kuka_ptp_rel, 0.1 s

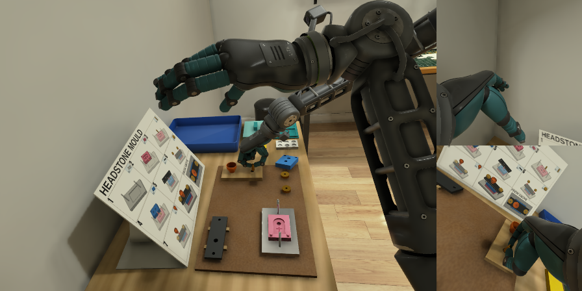R joints 12 56 -37 96 32 -42 37, 522 -374 861, 0 0 -100, 100 0 0, 0, tips 18 35 106, 19 56 108, 6 43 65, -10 42 57. L joints 37 5 -48 121 -41 -94 81, 559 30 1296, 81 -15 -57, -52 -64 -57, 96, tips 15 12 123, 21 -106 124, 4 -106 125, -13 -107 122. Torso joints 560. Camera 465 371 1435, 18 -83 -53, -98 -14 -13

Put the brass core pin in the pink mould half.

R: PTP_REL {A1 -0.10, A2 1.48, A3 0.81, A4 2.67, A5 0.76, A6 -1.77, A7 0.75}
R: SET_thumb({thumb_x -0.7, thumb_y -1.6, thumb_z 1.0})
R: SET_index({index_x 0.0, index_y 1.1, index_z 1.7})
R: SET_middle({middle_x 0.0, middle_y 1.0, middle_z -1.0})
R: SET_ring({ring_x 0.0, ring_y 1.1, ring_z -0.7})
L: PTP_REL {A1 -0.03, A2 0.02, A3 -0.01, A4 0.06, A5 0.00, A6 -0.03, A7 -0.02}
